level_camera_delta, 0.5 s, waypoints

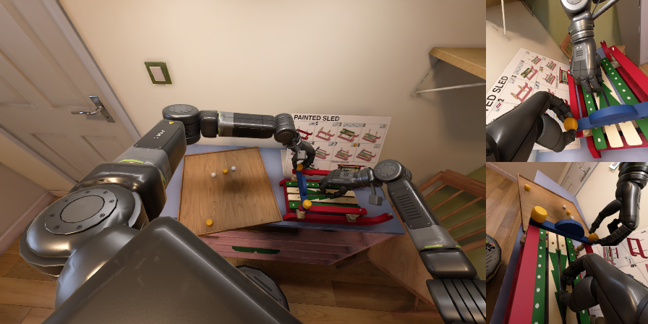R 345 578 336, 0 100 1, -83 0 56, 15, tips 16 32 124, 24 62 125, 7 63 125, -10 40 66, -22 39 59. L 231 510 425, -1 100 0, -97 -1 -24, 19, tips 15 -30 124, 24 -64 125, 5 -63 125, -10 -40 60, -21 -40 55. Base. Head 34 49. Camera 657, 0 75 66, 100 0 0

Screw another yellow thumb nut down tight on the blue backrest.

R502518495499500501510t498490502i500500500r500500500l500500499 L501501501500590500485t503471488i497516494m500516493r500499497l500500497 B500500500 E499500
